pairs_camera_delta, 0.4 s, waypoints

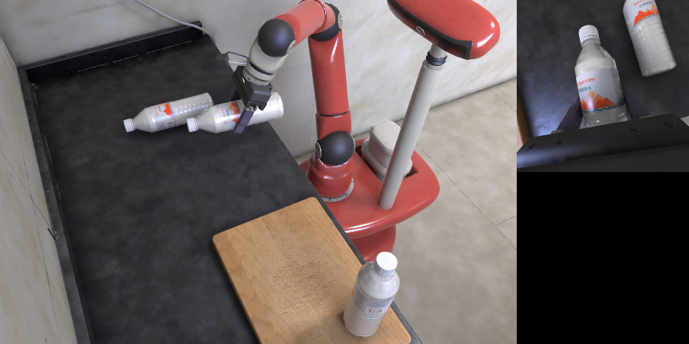R -57 -129 1102, -42 68 60, -31 -73 60, 64. Camera 1635, 0 -64 -77

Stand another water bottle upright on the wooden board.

position x=+52 y=+45 z=-119 rotation rx=-13.1 ry=-20.8 rz=+10.0 grip=-14
